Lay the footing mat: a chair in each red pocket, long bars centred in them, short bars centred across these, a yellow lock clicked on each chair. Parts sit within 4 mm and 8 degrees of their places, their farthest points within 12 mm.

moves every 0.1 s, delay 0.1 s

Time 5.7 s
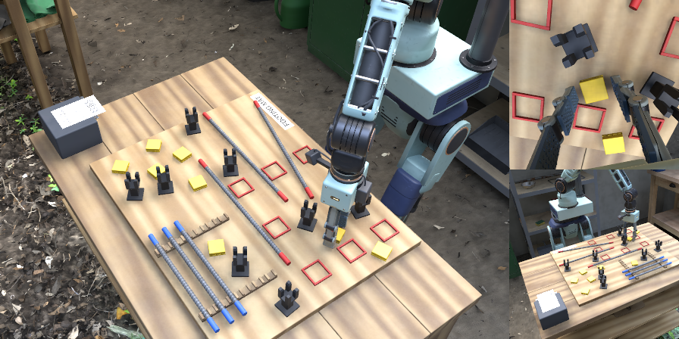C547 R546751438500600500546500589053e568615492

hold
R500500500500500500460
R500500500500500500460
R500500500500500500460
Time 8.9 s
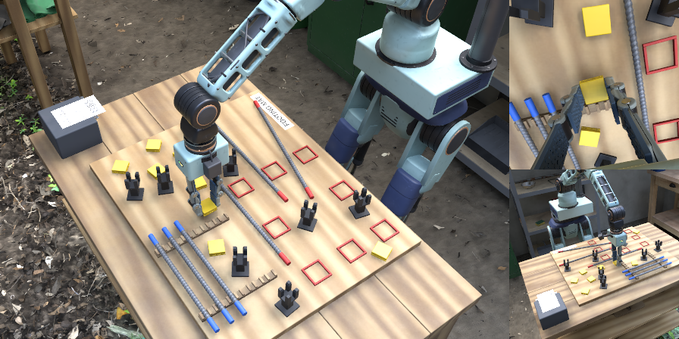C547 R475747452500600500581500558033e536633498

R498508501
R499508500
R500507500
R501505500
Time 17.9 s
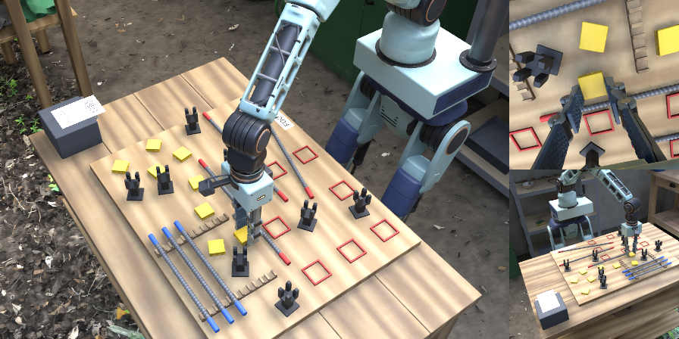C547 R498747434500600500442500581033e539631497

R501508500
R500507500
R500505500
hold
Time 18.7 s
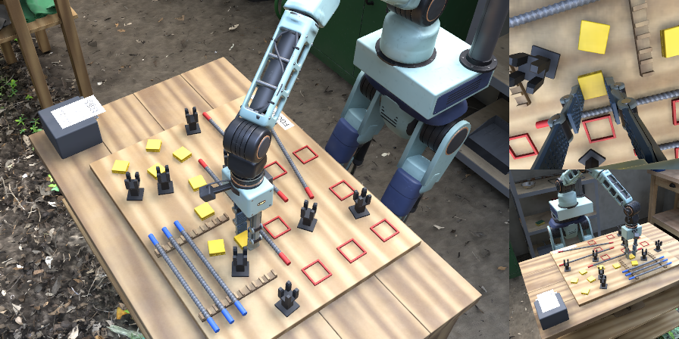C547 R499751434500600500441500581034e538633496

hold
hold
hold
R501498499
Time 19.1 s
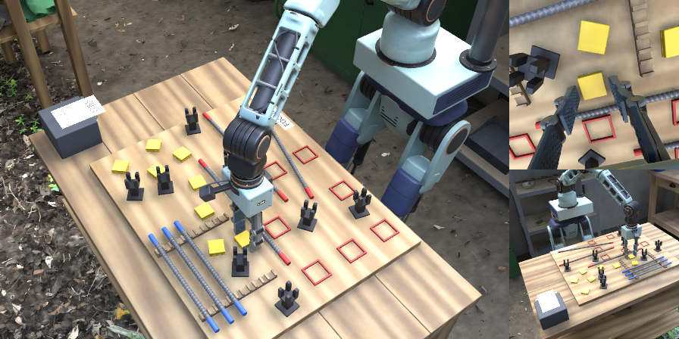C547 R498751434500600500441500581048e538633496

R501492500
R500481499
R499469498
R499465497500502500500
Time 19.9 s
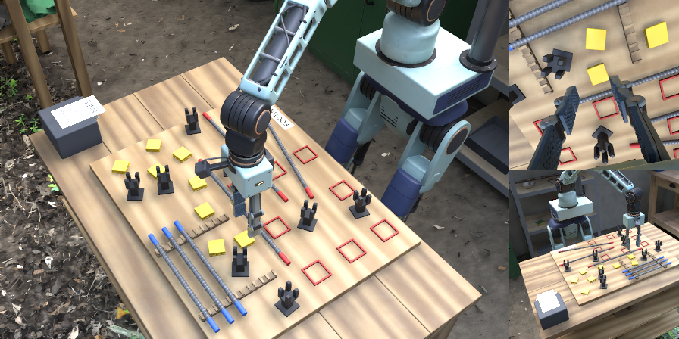C547 R498733431500600499452501587049e542626498

R496492483501517500500
R496498481500517500500
R496502482499516501500
R497504483500515501500
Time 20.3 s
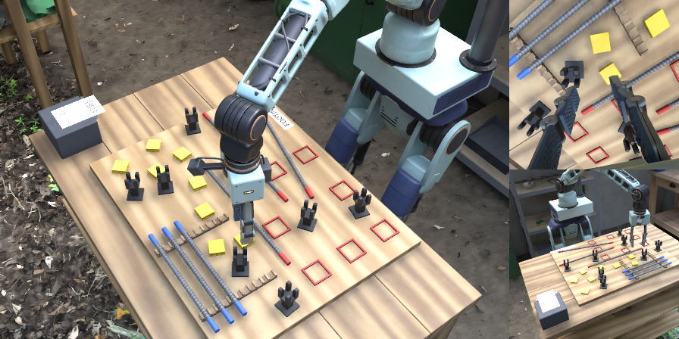C547 R497730423501600500476500597049e543631493

R497504485500513500500
R497504487500510500500
R498503490499508500500
R499502491499506500500
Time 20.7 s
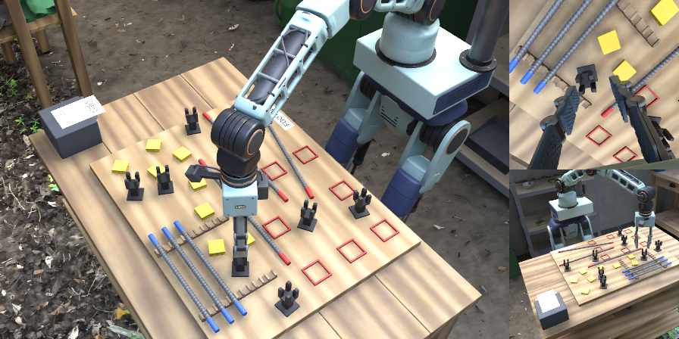C547 R496732417500600500494500600049e543638488

R498502493
R498501495500501500500
hold
hold
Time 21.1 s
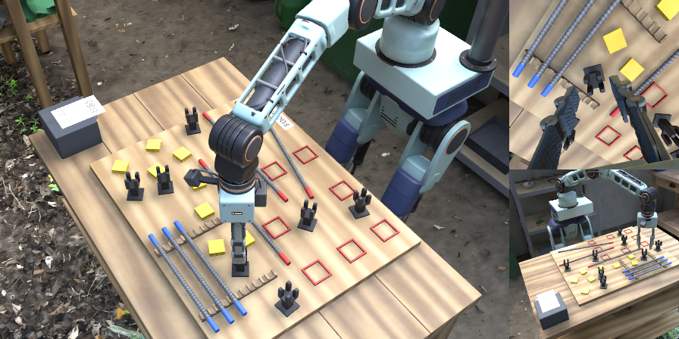C547 R495732415501600500498500600049e543642486

hold
R501512500
R501524500
R501526500
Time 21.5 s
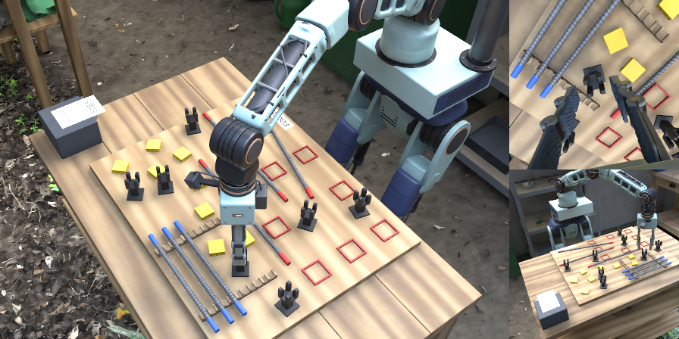C547 R495736415501600500498500600049e543642485

R500519499500499501500
R501509500
R500503500
hold
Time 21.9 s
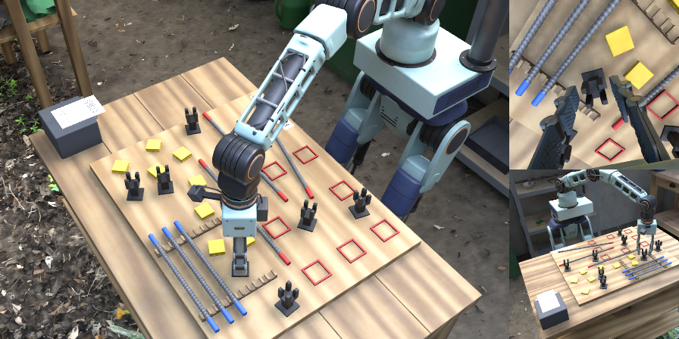C547 R496742415500600500497500600049e542645484

R500500500500500500460
R500500500500500500460
R500500500500500500460
R500500500500500500460
R500500500500500500470
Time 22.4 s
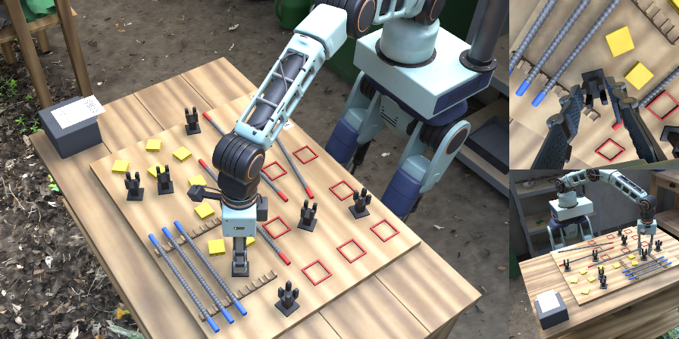C547 R495742415500600500497500600030e542645484

hold
hold
R500499500
R501497500
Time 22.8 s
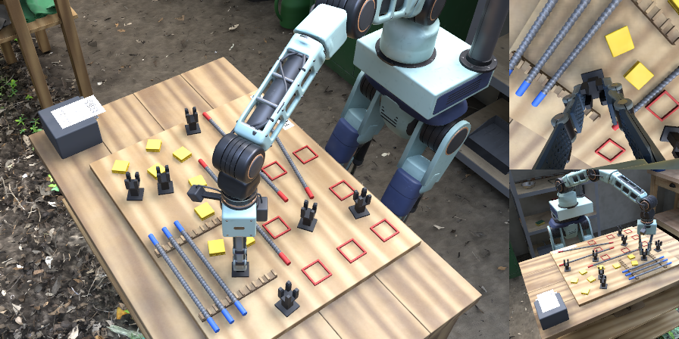C547 R495742415500600500497500600027e542645484

R501493500
R503489500
R513484500500496500500
R525482499500491500500e509476507
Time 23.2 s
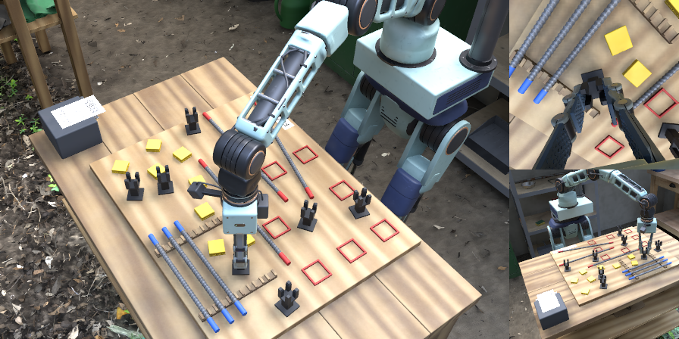C547 R496740415500600500497500600027e543643485

R532485498500487500500
R534492498500484499500
R536496498501482499500
R535498499501483500500
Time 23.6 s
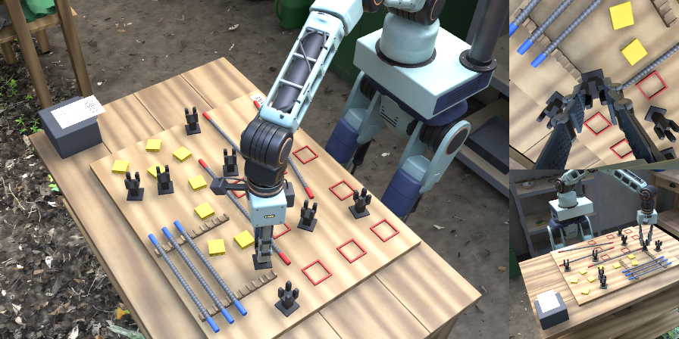C547 R509734414500600499479501598027e548633487

R533500499500484500500
R532501498500484499500
R528501499500486499500
R524501498500488500500
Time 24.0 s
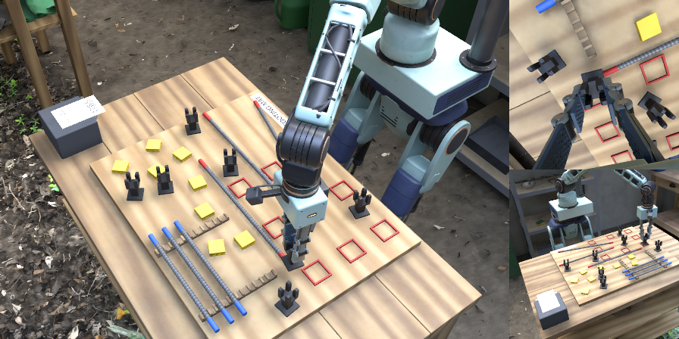C547 R524733414500600500455500589027e553627488

R522503499500491500500
R518504499500494500500
R512505500
R506505500500499499500
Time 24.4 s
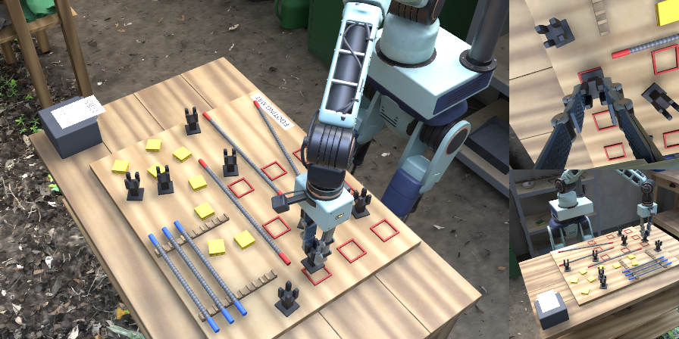C547 R533735414500600499443500582027e556624489

R502503499
hold
hold
hold
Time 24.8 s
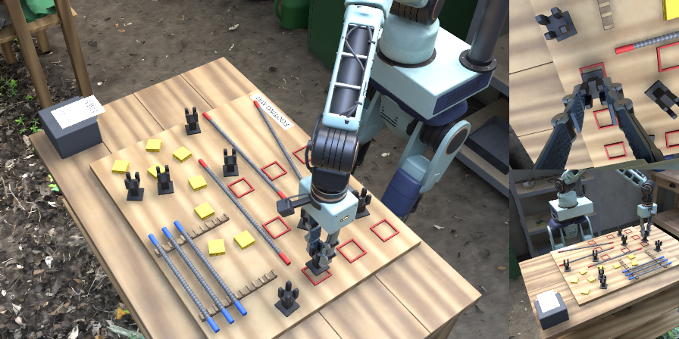C547 R535736413500600500442501581027e557625488

R500506500
R500512500
R500513500
R500511500
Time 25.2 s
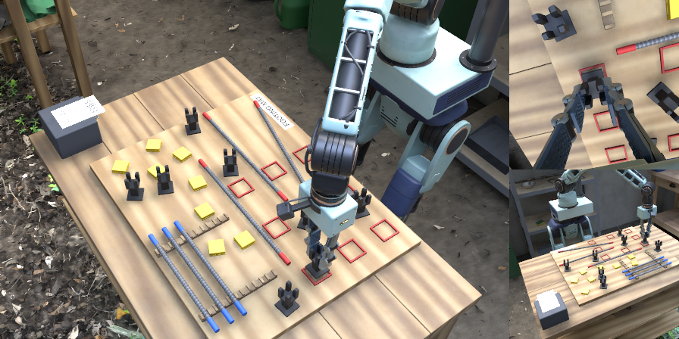C547 R535739413501600500442501581027e556626488

R500508500
R500506500
hold
hold
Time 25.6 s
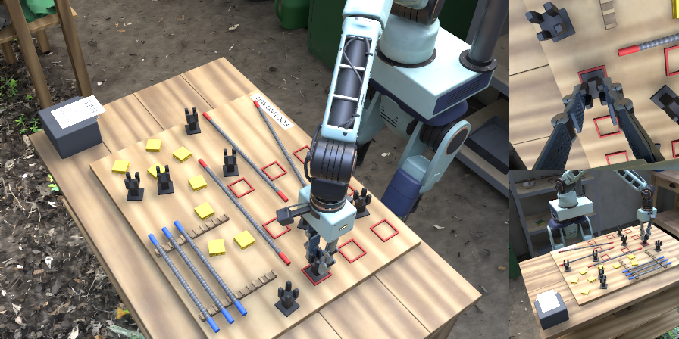C547 R535742413500600499442501581027e556627486

hold
R500501500500500500517
hold
hold
hold
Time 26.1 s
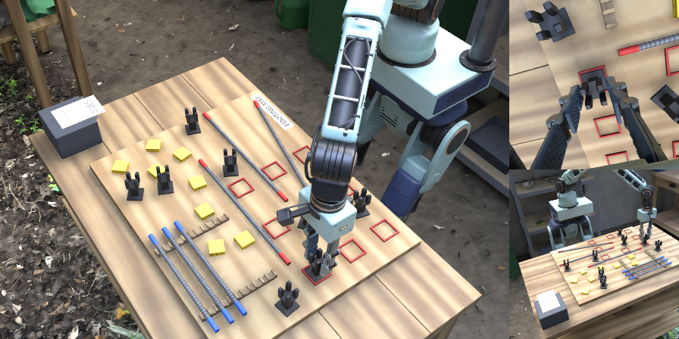C547 R535743413500600499442501581043e556628486

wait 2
R500496500
R500490500
R498480498
R494470494500499501500
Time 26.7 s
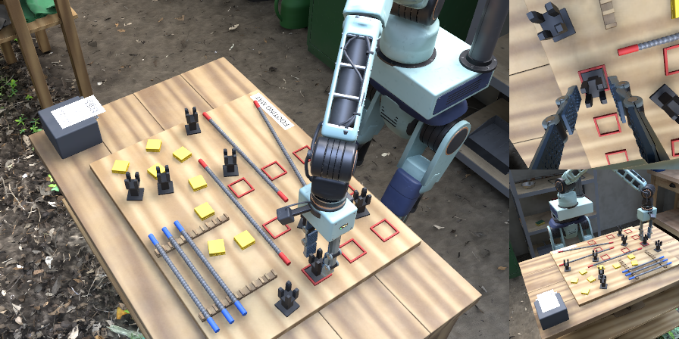C547 R535741413500600499442501581044e556627487

R488470486500497501500
R482480477500496501500
R477493472500495501503
R477503471499494501500
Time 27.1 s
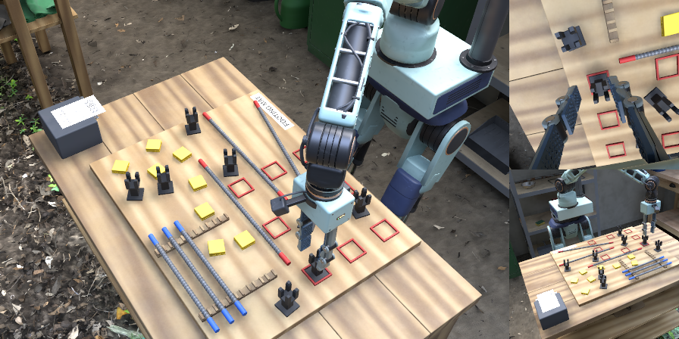C547 R530729408499600499439500579044e556628486

R480507475499495501500
R484506480499496501500
R489505486
R493503491
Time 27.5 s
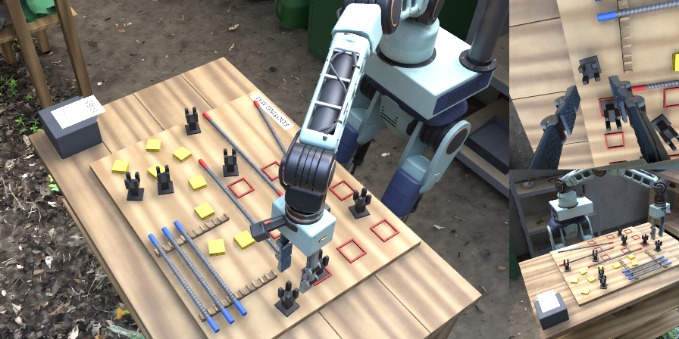C547 R521731397498600498433500574047e553643478

R496501495
hold
hold
hold
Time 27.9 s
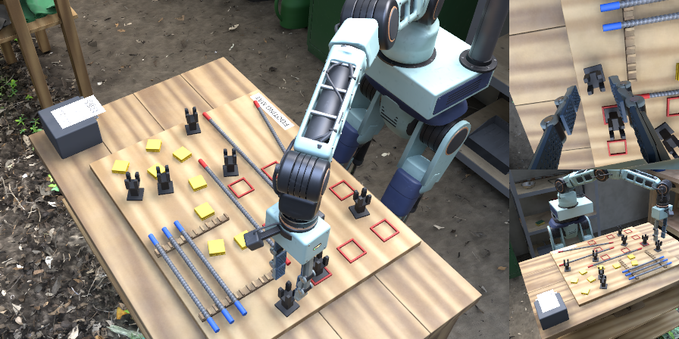C547 R519732394498600498433500574047e553647476

hold
R499514500499499500500
R499526500
R499528500
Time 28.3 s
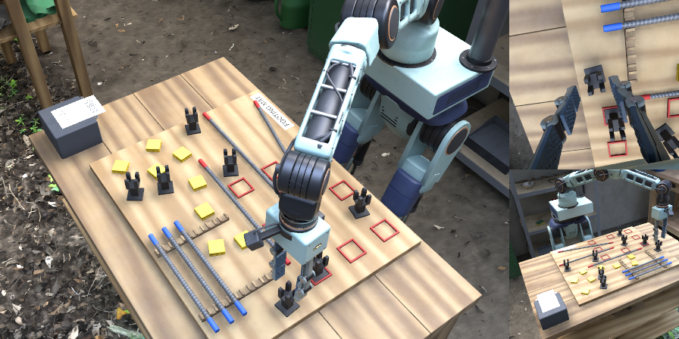C547 R519733394498600497432501574047e553647476

R500520499
R500511500
hold
hold
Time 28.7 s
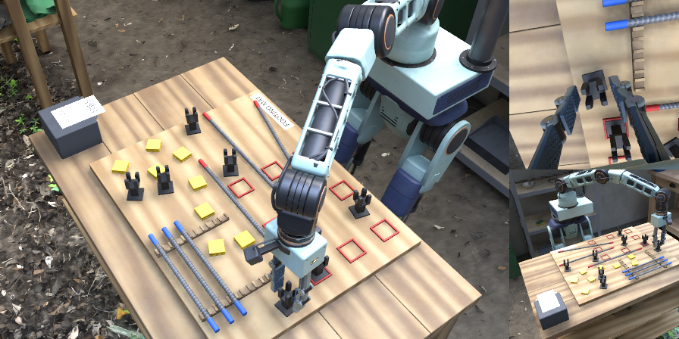C547 R519743394498600497432501574047e552651475

R500500500500500500460
R500500500500500500460
R500500500500500500460
R500500500500500500463
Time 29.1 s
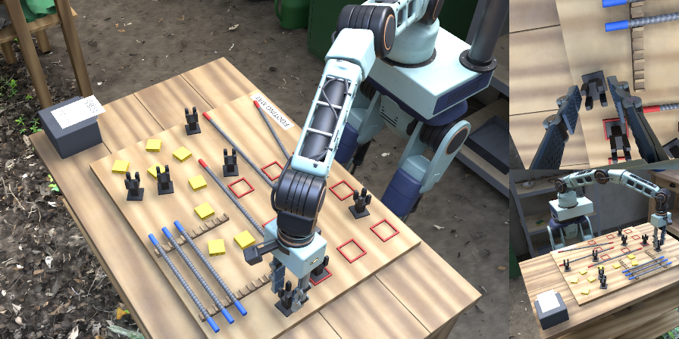C547 R519743394498600497432501574037e552651475

hold
hold
hold
R500499500
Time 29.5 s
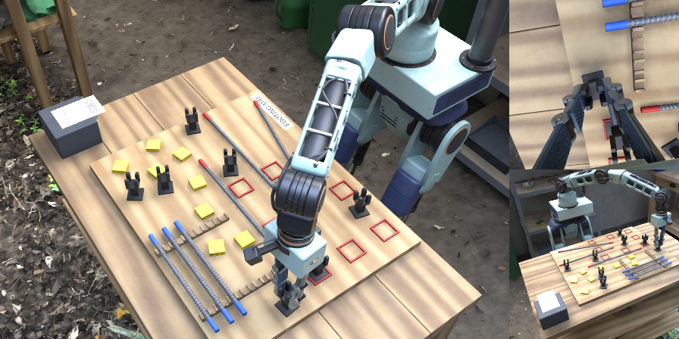C547 R519743394498600497432501574027e552651475

R500497500
R501493500
R501488501
R504476504
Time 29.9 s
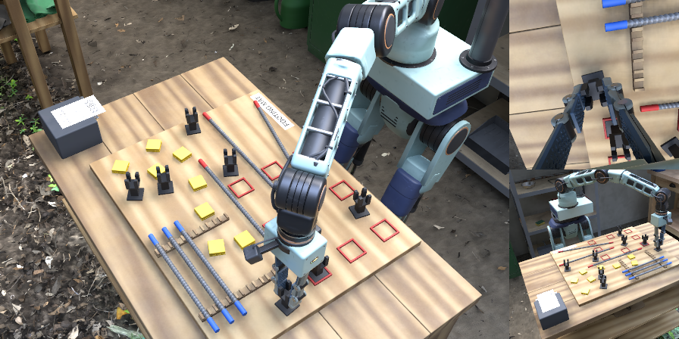C547 R519741394498600497432501574027e552650476

R508465508
R517463516501501500500
R526469523501503500500
R532480529500504500500e511452526
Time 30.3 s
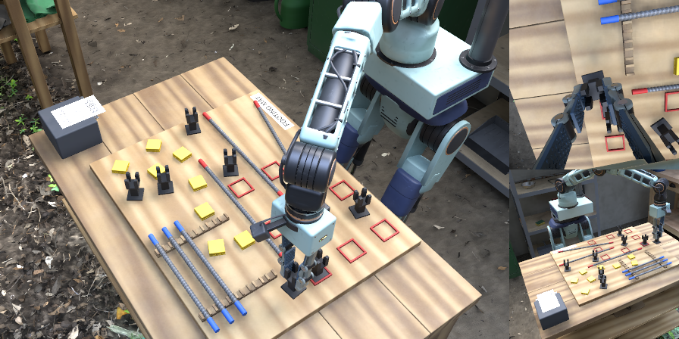C547 R523729398498600497433501574027e554638480

R536488533500504499500
R537496535501504499500
R537502534501504499500
R536507532501504499500
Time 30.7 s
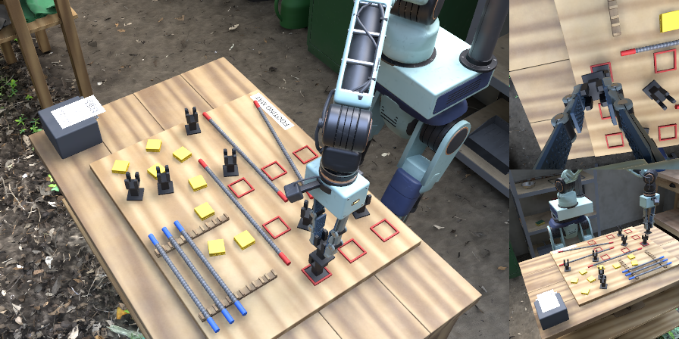C547 R538722412497600497437501578027e560618492

R531511529501503499500
R524517523501502499500
R518521517501502499500
R511522510
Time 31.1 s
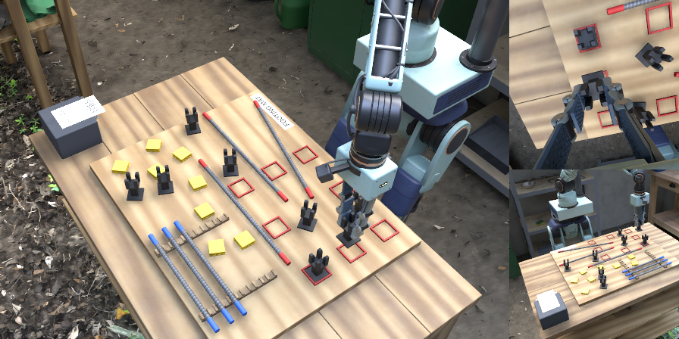C547 R551727424497600497441501581027e567609499

R505518505
R502513502
R501508500
hold
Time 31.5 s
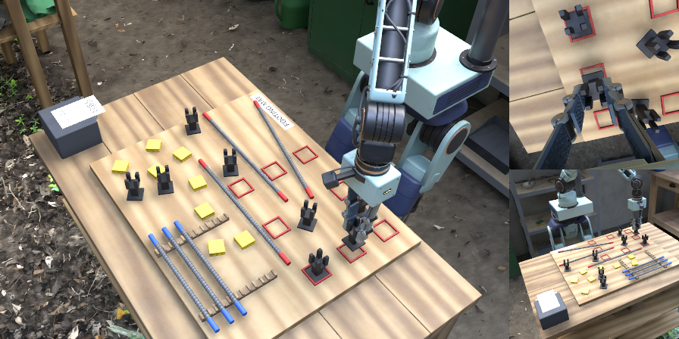C547 R554735427498600498442501581027e567611497

hold
hold
R500507500
R499513500
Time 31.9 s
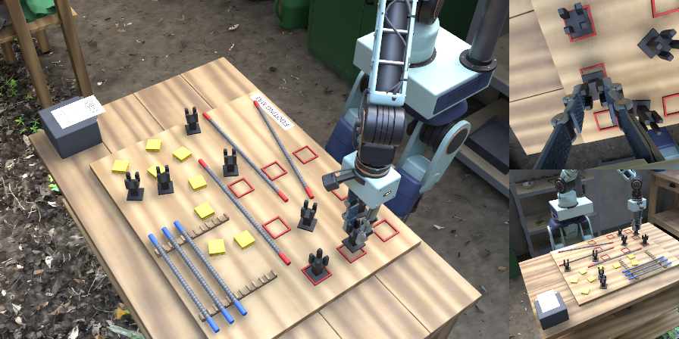C547 R554736427498600498442501581027e567611497

R499514500
R500510500
R500508500
R500506500
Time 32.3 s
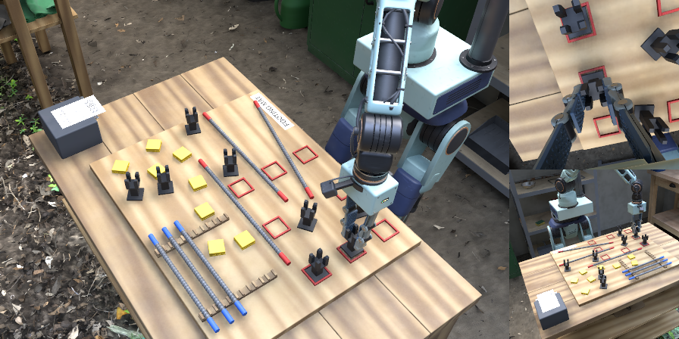C547 R554741427498600498442501581027e566613494

R500503500
hold
hold
R499501500500500500517
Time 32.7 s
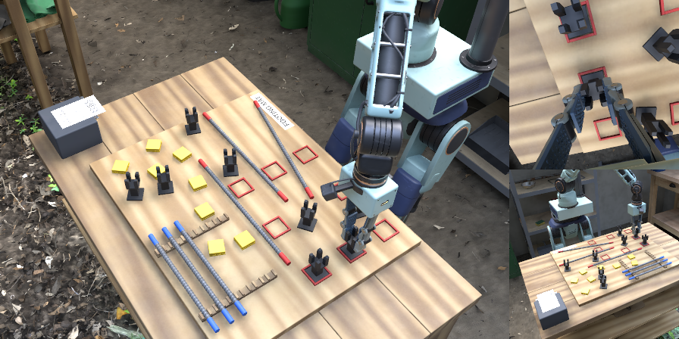C547 R554743427498600498442501581027e566614493

hold
hold
hold
hold
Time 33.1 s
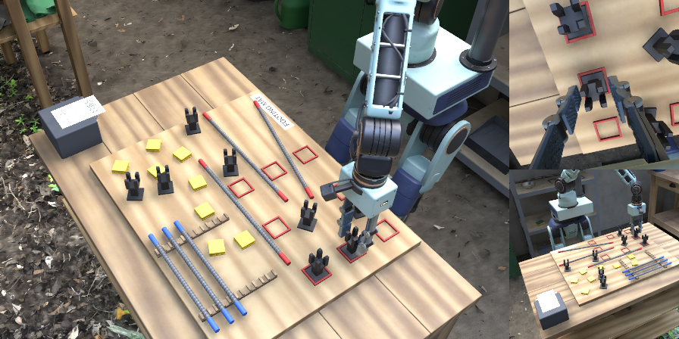C547 R554743427498600498442501581044e566614493

hold
R500496500
R500490500
R499479501500499500500
R497468503500497500500
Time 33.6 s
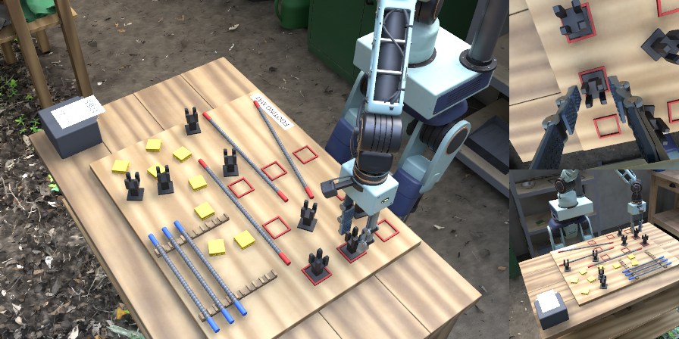C547 R554740427498600498442501581044e566613494

R493467506500493500500
R489477510501487499500
R483490514501484499500
R478500517501482499500
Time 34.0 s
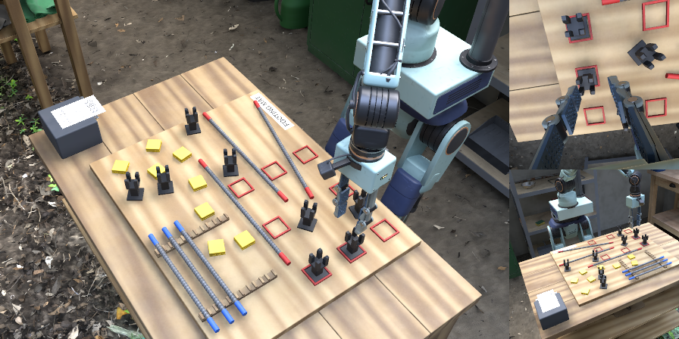C547 R550728430499600498431501572044e566608502

R477505519501482500503
R477506519501483500500
R479505517501484499500
R482505515501485499500
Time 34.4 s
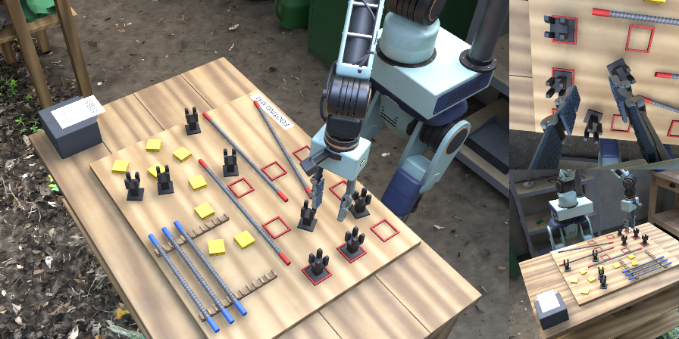C547 R540730438500600498414501552047e560607507

R484505513501488500500
R487503511501491500500
R490502509501494500500
R492502507
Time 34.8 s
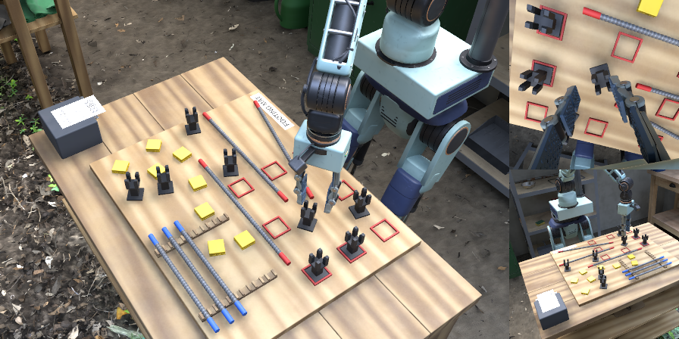C547 R533732443501600499407501537047e555608510

R495501504500499500500
hold
hold
hold
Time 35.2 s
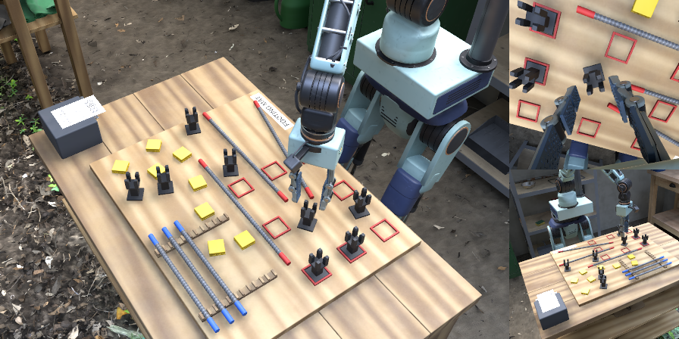C547 R531732445501600499406501535047e554608511

hold
R500513500500499500500
R500525499
R500527499
R500519499
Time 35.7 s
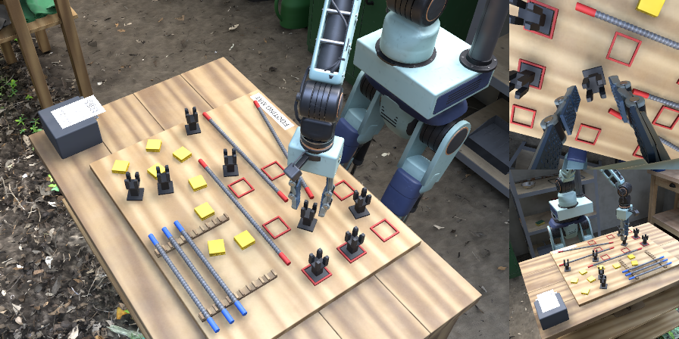C547 R531739445501600500406501534047e552610508

R500510501
R500503500
hold
R500500500500500500460
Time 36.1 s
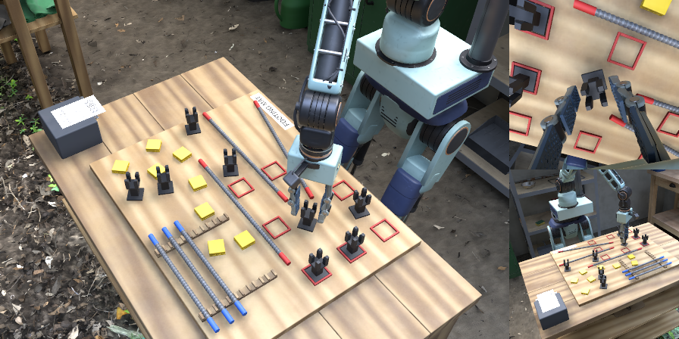C547 R531743445501600500406501534047e551612506

R500500500500500500460
R500500500500500500460
R500499500500500500465
hold
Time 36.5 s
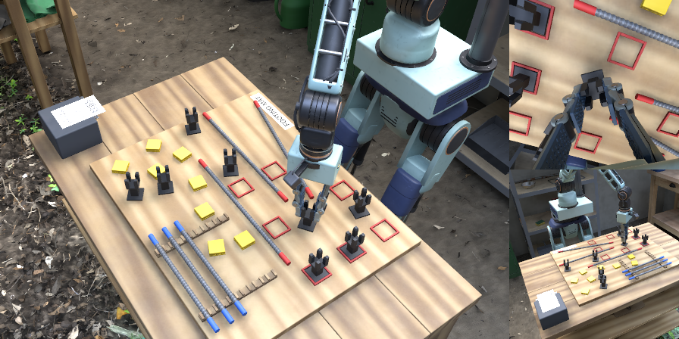C547 R531743445501600500406501534028e551612506

R500500500
hold
R500499500
R500497500
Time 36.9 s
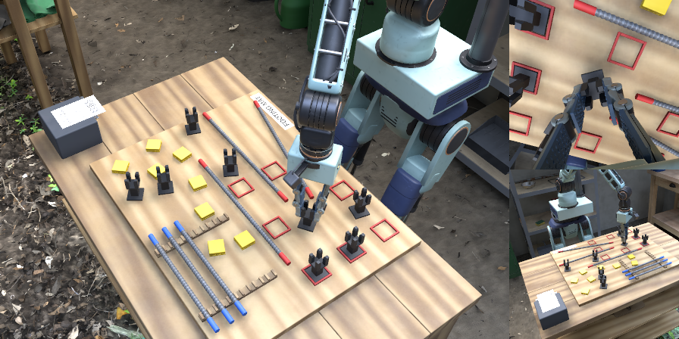C547 R531743445501600500406501534027e551612506

R500493500
R502488500e502495506
R509478499500502500500e509489509
R518471498500505500500e517484510
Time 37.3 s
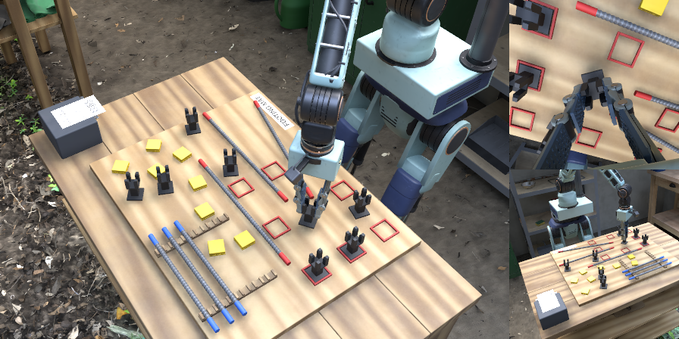C547 R532739445500600499406501534027e551611508

R528471497500511500500e523483508
R534477497501516500500e524485505
R537482496501517500500
R539486496500517500500
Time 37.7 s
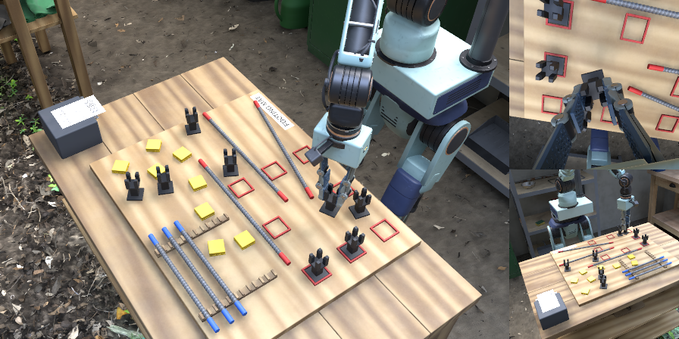C547 R545727444500600500414500551027e560604511

R539490496500518500500
R539493496500517499500
R537500495500516499500
R534507496500515499500
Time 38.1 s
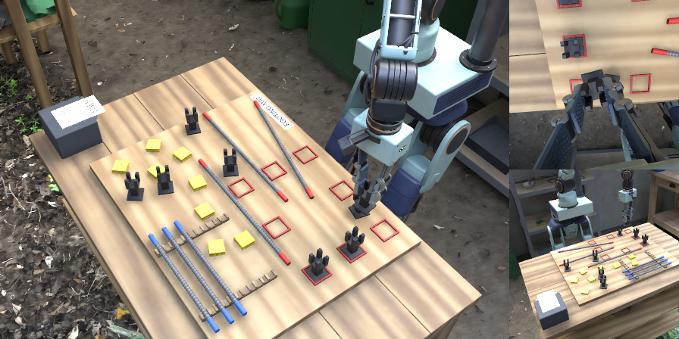C547 R562723442500600500430500571027e571600512

R527516497500512499500
R519522498500507500500
R511524499500503500500
R505520499
